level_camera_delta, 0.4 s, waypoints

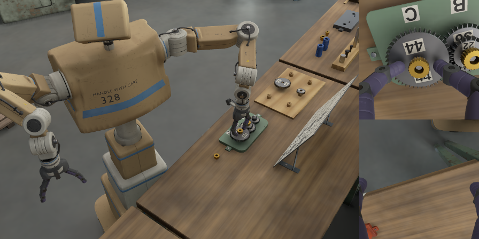R -471 1071 795, 0 100 0, 86 0 50, 126, tips 0 -74 146, 0 74 147. L 193 1242 1209, 0 100 0, 73 0 68, 35, tips 0 26 146, 0 -25 146. Base. Camera 1308, -4 69 72, 100 6 0

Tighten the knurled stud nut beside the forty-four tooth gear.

R500500500 L500500499500401500501t500501500i500500500 B500500500
